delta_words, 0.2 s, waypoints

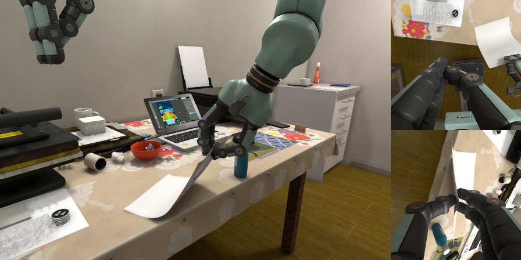R 45 200 514, -44 86 27, -74 -51 43, 0, tips 0 -10 176, 15 9 177, -15 9 177. L -173 -26 348, 0 100 0, 63 0 78, 0, tips 0 -21 173, 15 -27 192, -15 -27 192. Camera 362, 0 29 96, 100 -1 0

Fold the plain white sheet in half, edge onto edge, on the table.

R right 13 up 30 away 23 tipnear 3 ccw 6 tipright 6t500500500i500500500m500499500 L down 1 away 1 ccw 1t500480480i500510499m500510499
